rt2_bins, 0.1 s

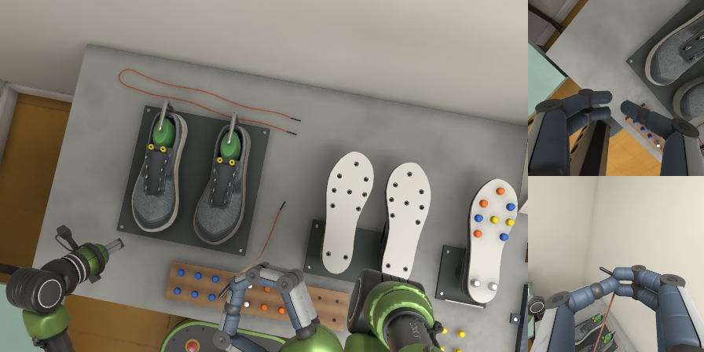R 459 -30 826, 64 77 -7, 74 -58 35, 0, tips 0 -4 128, 12 5 131, -12 4 130. L 416 298 182, 8 9 -99, 67 -74 -2, 10, tips 0 14 129, 12 -13 131, -12 -13 131. Base. Camera 489 -66 1452, 13 4 -99, 19 -98 -1

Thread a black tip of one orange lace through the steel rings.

0 128 128 128 128 128 128 255 128 128 128 128 128 128 128 128 128 128 128 128 128 128 128 233 128 128 128 128 128 128 128 128 128 128 128 128
